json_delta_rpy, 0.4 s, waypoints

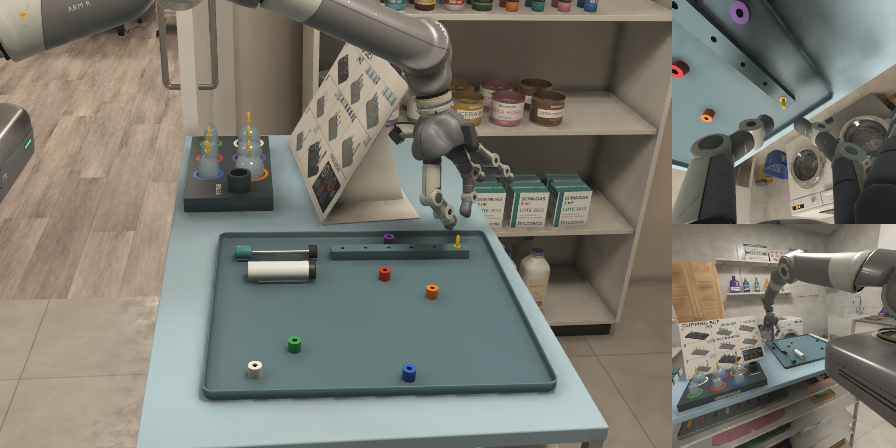R 861 96 93, 26 -15 -95, 70 71 8, 25, tips 0 -25 176, 30 125 156, 0 23 178, -30 124 157. Base. Camera 546 -1118 703, 8 88 -46, 100 -7 3

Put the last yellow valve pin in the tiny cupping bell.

{"arm": {"position": {"x": 5.2, "y": 0.2, "z": -13.2}, "rotation": {"roll": 0.1, "pitch": -0.6, "yaw": 0.2}, "thumb": {"thumb_x": 0.0, "thumb_y": 0.1, "thumb_z": -0.1}, "index": {"index_x": 0.0, "index_y": 0.6, "index_z": 0.3}, "middle": {"middle_x": 0.0, "middle_y": 0.1, "middle_z": 0.0}, "ring": {"ring_x": 0.0, "ring_y": -0.1, "ring_z": 0.1}}, "base": {"forward": 0.1, "left": 0.1, "turn_left": 0.0}}
